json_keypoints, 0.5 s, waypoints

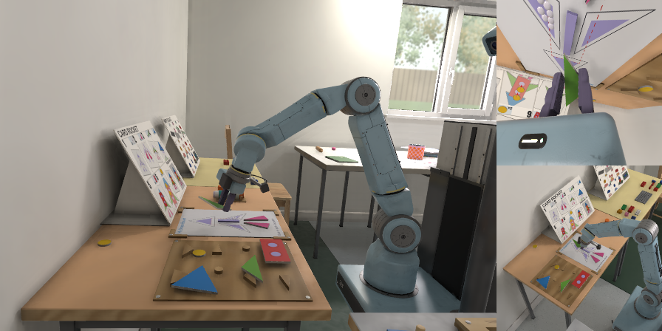R 567 -10 56, 31 -7 -95, -45 87 -21, 23. Base. Camera 571 870 349, -7 -98 -19, -100 6 6
{"arm": {"points": [530.3, -1.8, 169.5, 577.0, -28.9, 60.2, 557.5, 8.6, 51.1]}, "base": [0.0, 0.0, 0.000]}

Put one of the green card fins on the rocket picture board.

{"arm": {"points": [523.0, -58.0, 156.8, 529.4, -85.5, 38.7, 499.1, -63.5, 37.8]}, "base": [-0.7, -0.1, 0.000]}
